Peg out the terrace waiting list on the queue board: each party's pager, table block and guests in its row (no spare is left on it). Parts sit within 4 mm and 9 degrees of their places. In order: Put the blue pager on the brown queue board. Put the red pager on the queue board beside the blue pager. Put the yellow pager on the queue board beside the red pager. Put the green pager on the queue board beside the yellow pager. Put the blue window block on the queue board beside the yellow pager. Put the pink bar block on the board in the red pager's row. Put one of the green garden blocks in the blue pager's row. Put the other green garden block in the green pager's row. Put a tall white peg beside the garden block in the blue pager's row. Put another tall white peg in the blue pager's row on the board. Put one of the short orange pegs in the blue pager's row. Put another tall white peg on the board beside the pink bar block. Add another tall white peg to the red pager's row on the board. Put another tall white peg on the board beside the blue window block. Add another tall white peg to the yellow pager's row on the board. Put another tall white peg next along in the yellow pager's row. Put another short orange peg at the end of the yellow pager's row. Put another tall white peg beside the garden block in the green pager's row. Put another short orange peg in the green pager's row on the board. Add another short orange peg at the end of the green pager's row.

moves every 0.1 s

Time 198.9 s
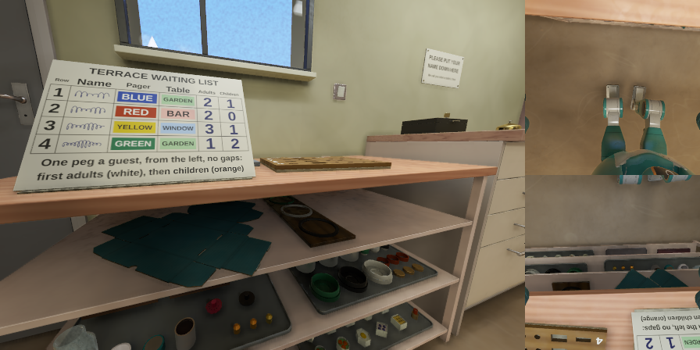C510 R528442297500600500405500468126t500425646i512574647m488574647e593420303 L445452296500600500595500532126t500575645i512426647m488426647e392419251 E481510

hold
R500498500 L500498500
R500494499e499496502 L500494499e499502506
R500488499e499490501 L501488499e498501509
R500483500e500484498 L500483500e500496508
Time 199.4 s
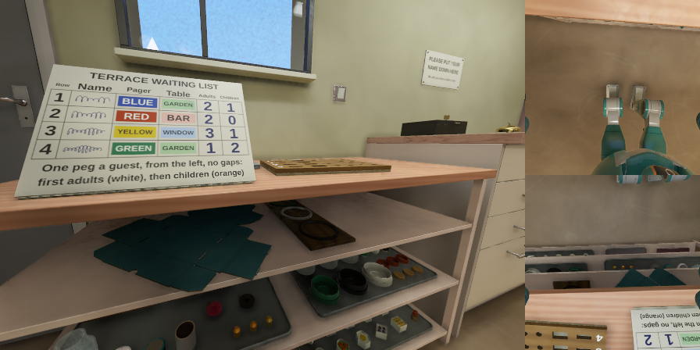C510 R526440298500600500405500468126t500425646i512574647m488574647e591419304 L443450296500600500595500531126t500575645i512426647m488426647e390421254 E481510

R500479499501500500500e500481496 L500479500e501492507
R501474499e500476493 L500474499e503489507
R501474499e501475493 L501474499501500500500e503486505
R500478500e501478496 L500478500e502484502
R500480500e500480497 L500480500e502483501
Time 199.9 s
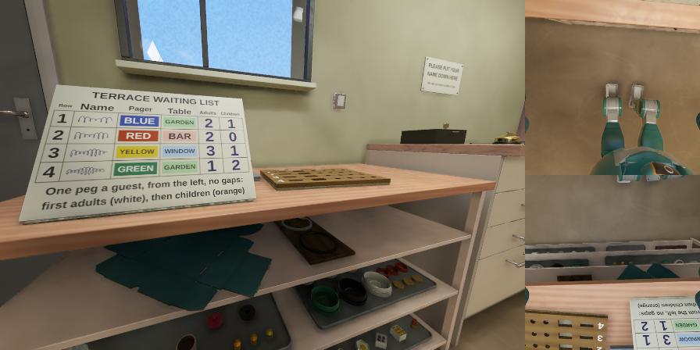C510 R526440296500600501406500467126t500425646i512574647m488574647e590419300 L443449294500600501595500532126t500575645i512426647m488426647e391426254 E481510

R500479500e501479497 L500479500e503482500
R500476499e501476495 L501476499e503479499
R500476499501500500500e501476495 L500476499e503478497
R500477499e501477495 L500477499e503478497
R500479499e501480497 L500479500e503478496
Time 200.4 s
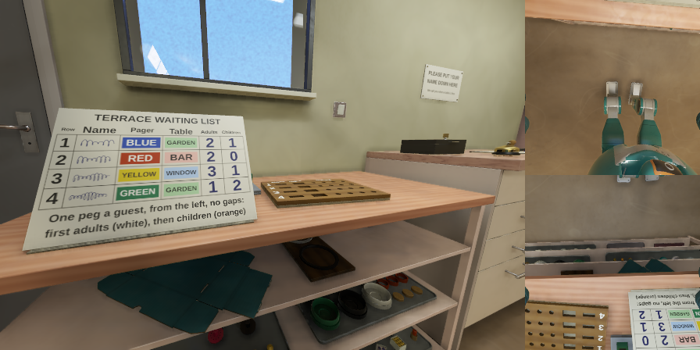C510 R528436298500600502405500468126t500425646i512574647m488574647e593416300 L445445296499600501595500532126t500575645i512426647m488426647e394425256 E481510

R500478499e501478496 L501478499e503477496
R501478499e501478495 L501478499501500501500e503477495
R501477499e501478494 L500477499e504477494
R500478499e501478494 L500478500e504478493
R500479500e501479494 L500478500e505478493
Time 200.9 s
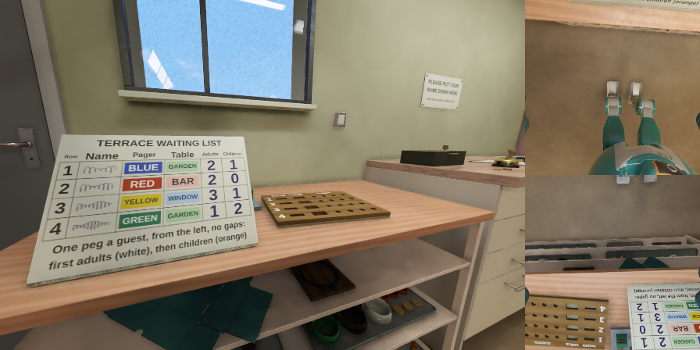C511 R528440293500600502406500467126t500425646i512574647m488574647e593420294 L445449292499600502595501532126t500575645i512426647m488426647e396428249 E481510

R500480501e501480493 L500480500e506479492
R500481501e500481492 L500482501e507480491
R499486502e499485494 L499488502499500499500e507483490
R498492503499500500500e500489493 L499494503e507487490
R498499505e500495496 L499501504499500500500e505494495
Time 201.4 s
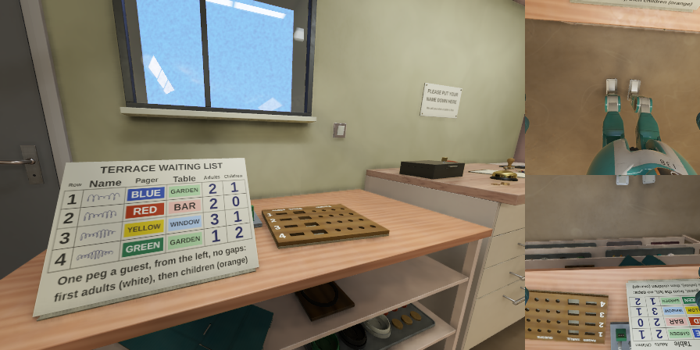C510 R527448291499600501405500468126t500425646i512574647m488574647e593427286 L444458290500600501595500532126t500575645i512426647m488426647e400435242 E481510

R499503504499500500500 L499504503499500500500
hold
L500496500
R501496498501500500500
R501498498
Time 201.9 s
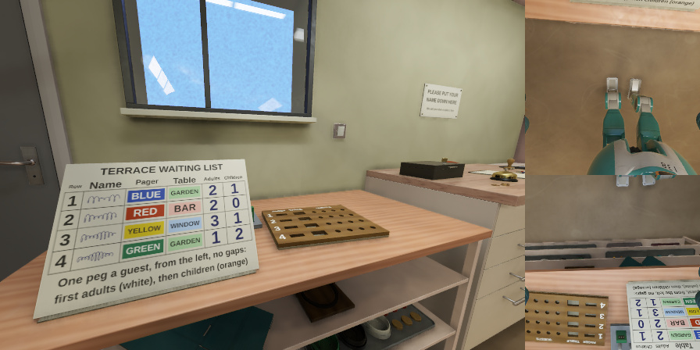C510 R527451292500600500405500468126t500425646i512574647m488574647e593428286 L444460290500600500595500532126t500575645i512426647m488426647e400436242 E481510

L500498499500500500500 B501500498
B504500491
B508500482
B511499474
B515498466
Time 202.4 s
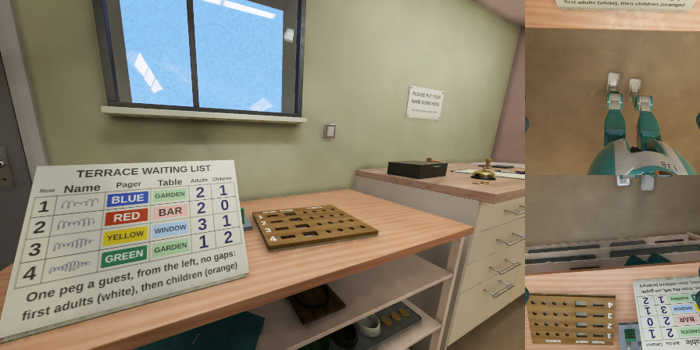C510 R529451293500600500405500468126t500425646i512574647m488574647e594428287 L446460291500600500595500532126t500575645i512426647m488426647e402436243 E481510

B519498457
B522498449
B525498443
B527498438
B529497432
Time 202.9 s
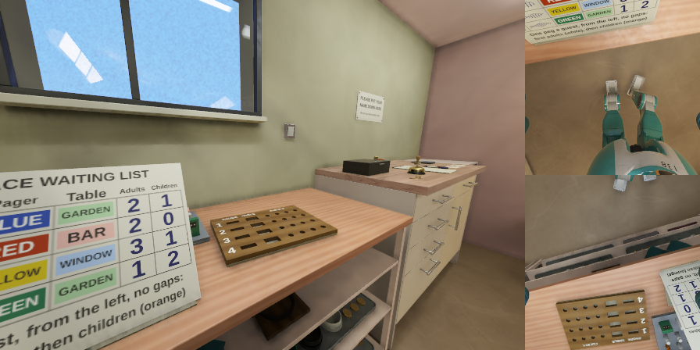C510 R531452294500600500405500470126t500425646i512574647m488574647e594429287 L448462294500600500596500529126t500575645i512426647m488426647e402438243 E481510

B532496427
B533496424
B534496421
B535496419
B536496418
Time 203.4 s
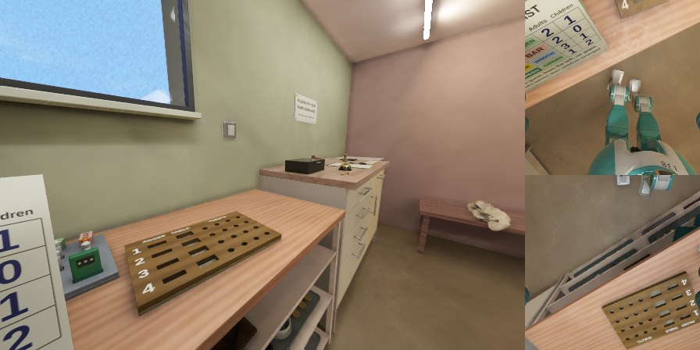C510 R530450294500600500404500470126t500425646i512574647m488574647e593427287 L446459295500600500596500529126t500575645i512426647m488426647e401435243 E481510

B536495418
B535495419
B534496422
B533497425
B531497428
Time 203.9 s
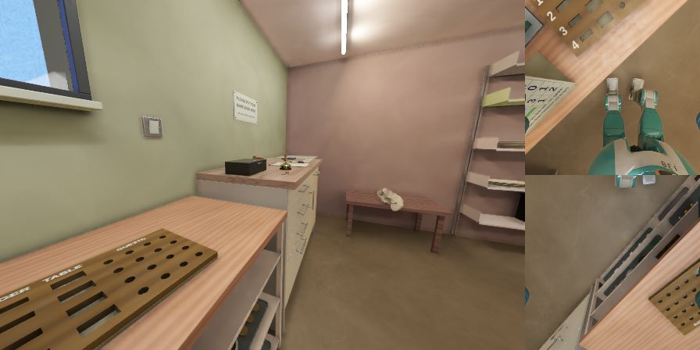C509 R531449293500600500405500470126t500425646i512574647m488574647e594426287 L447459293500600500595500530126t500575645i512426647m488426647e402434241 E481510

B529497433
B527497438
B524497445
B521498452
B517499459
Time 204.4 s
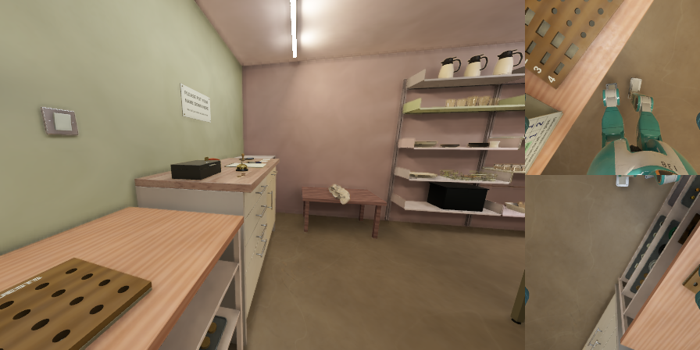C511 R529450289500600500405500470126t500425646i512574647m488574647e593427282 L445460289500600499595500530126t500575645i512426647m488426647e400436238 E481510

B514499467
B511499475
B507499484
B503500493
hold
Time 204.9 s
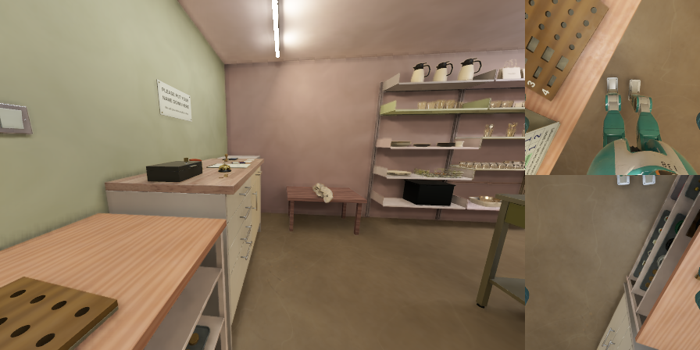C511 R529452292500600500406500467126t500425646i512574647m488574647e594429286 L445461290500600499595500532126t500575645i512426647m488426647e402437240 E481510

hold
hold
hold
hold
E512504
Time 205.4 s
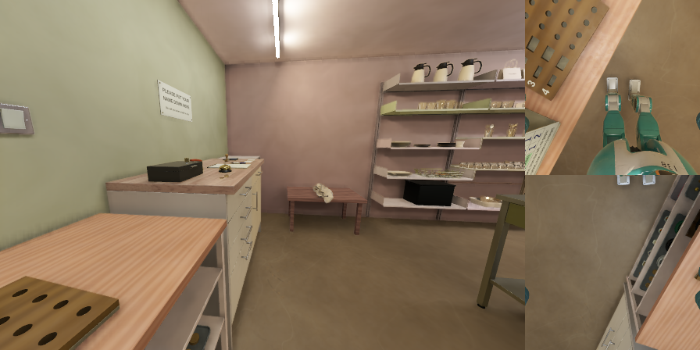C511 R529452292500600500406500467126t500425646i512574647m488574647e594429286 L445461290500600500595500532126t500575645i512426647m488426647e402437240 E481510

E537512
E570522
E602532
E627540
E642544
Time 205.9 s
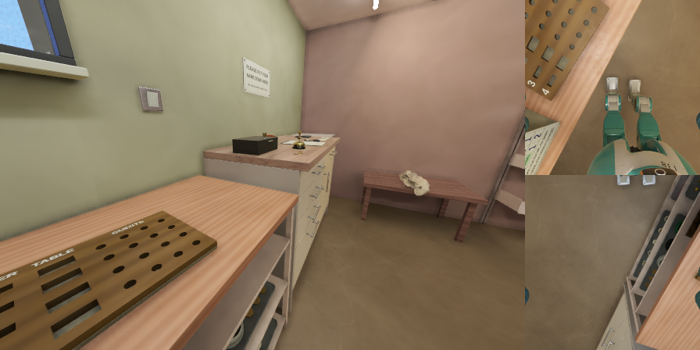C518 R550447276500600500400500505126t500425646i512574647m488574647e609425247 L472457306500600500600500494126t500575645i512426647m488426647e414433277 E508519

E644545
E634542
E611535
E579524
hold
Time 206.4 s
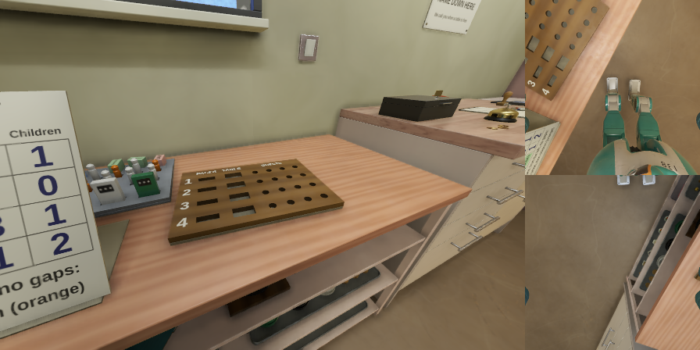C529 R569445236500600500425500567126t500425646i512574647m488574647e596423176 L527455308500600500574500433126t500575645i512426647m488426647e463431322 E544530

hold
hold
hold
hold
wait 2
L492504505e489498503
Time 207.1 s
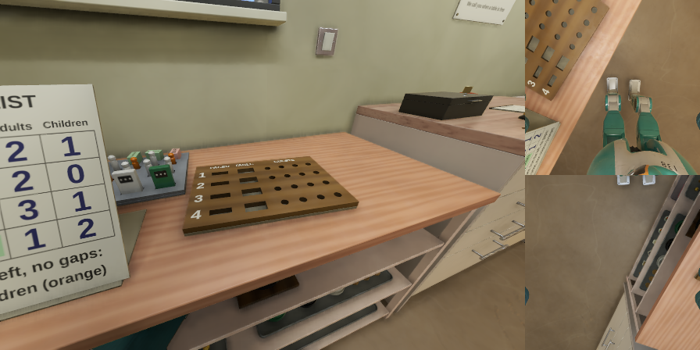C531 R571442231500600500430500572126t500425646i512574647m488574647e593419169 L534451306500600500569500428126t500575645i512426647m488426647e471427324 E546530

L482509511500501500500e475495506
L471515518500503500500e460496509
L462520523500504500500e450497509
L458522525500504499500e447504509
L457523525500504500500e449513509
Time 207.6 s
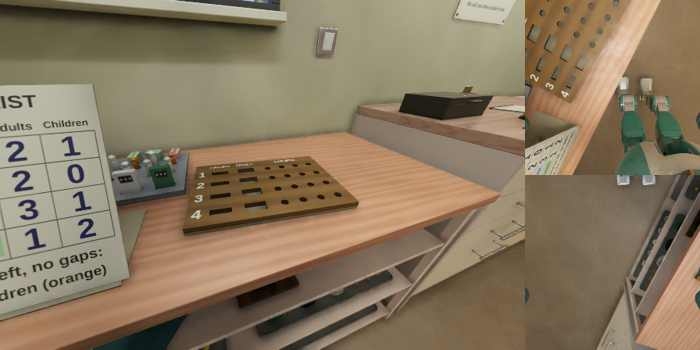C531 R571441231500600500430500572126t500425646i512574647m488574647e594419169 L515461317500600500565500424126t500575645i512426647m488426647e450426329 E546531

L457523526500505500500e451515506
L457524527500505500500e452515502
L457523527500506500500
L456523526500506500500
L456524526500506501500
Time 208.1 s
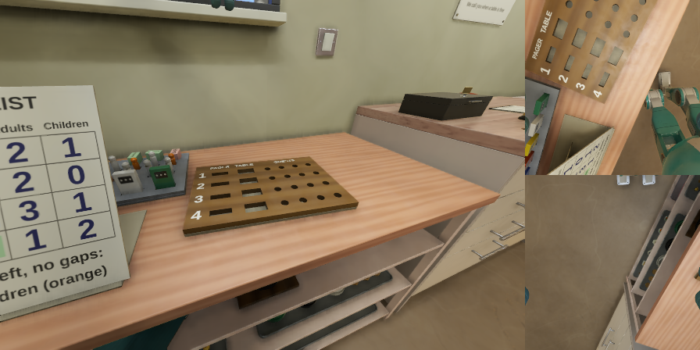C531 R571442231500600500430500572126t500425646i512574647m488574647e593419169 L494473329500600500557500418126t500575645i512426647m488426647e423435330 E546530

L457523526500506501500
L457523526500506500500
L456524526501506500500
L456523527501506500500
L457523527500507500500
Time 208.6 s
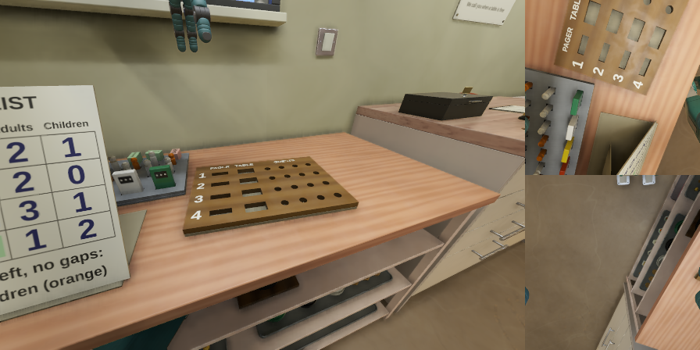C531 R571442231500600500430500572126t500425646i512574647m488574647e593419169 L468487345500600500546500411126t500575645i512426647m488426647e401440321 E546530

L457524526500506501500
L457524526501505501500
L456524526501505500500
L456523526500505500500
L457523526500505500500
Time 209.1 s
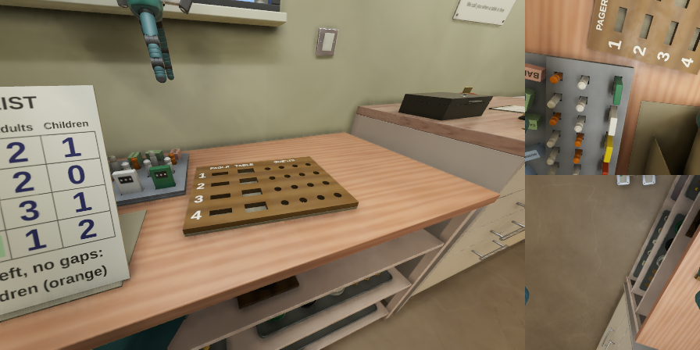C531 R571442231500600500430500572126t500425646i512574647m488574647e593419169 L444500359500600499537499407126t500575645i512426647m488426647e390440311 E546530

L459522524501504500500e491503491
L468517519501503501500
L479512513
L489506507
hold
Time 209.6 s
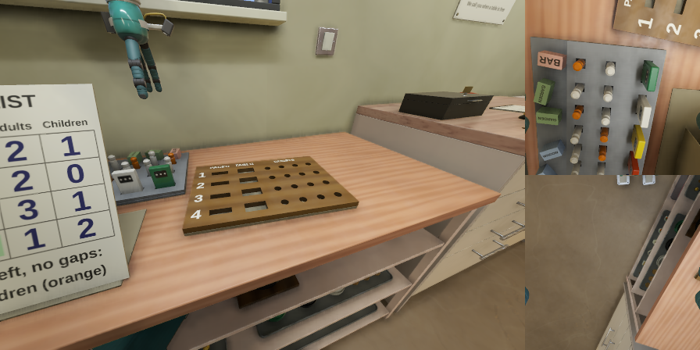C531 R571441231500600500430500572126t500425646i512574647m488574647e593419169 L432507367500600500534500406126t500575645i512426647m488426647e387440309 E546530

L500500500
hold
L499500499t500496500i500504500m500504500
L493503495500495500500t500488500i500512500m500512500
L485507491500488500500t500488500i500512500m500512500
L476511486500479500500t500490500i500511500m500511500
